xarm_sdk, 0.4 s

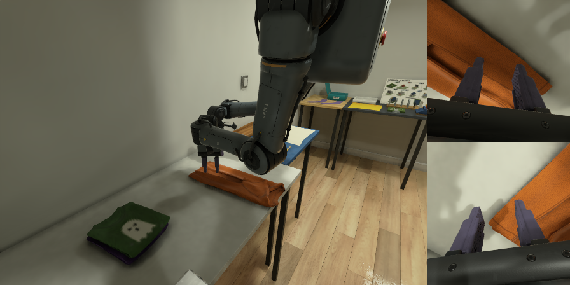R 477 -141 912, -6 -1 -100, -80 60 4, 44. L 389 42 926, -4 -1 -100, 88 48 -4, 42. Base. Camera -101 665 1393, 56 -73 -40, -80 -60 -3
right.set_servo_cartesian([476.7, -141.2, 912.0, 177.8, -2.5, -126.5])
right.set_gripper_position(400)
left.set_servo_cartesian([388.7, 42.4, 925.5, -177.5, -0.7, 118.7])
left.set_gripper_position(376)
base.move(0.0, 0.0, 0.0)

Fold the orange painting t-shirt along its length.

right.set_servo_cartesian([489.4, -133.2, 912.0, 176.3, -1.7, -110.3])
right.set_gripper_position(364)
left.set_servo_cartesian([454.0, 51.2, 918.6, -176.1, -0.4, 105.4])
left.set_gripper_position(340)
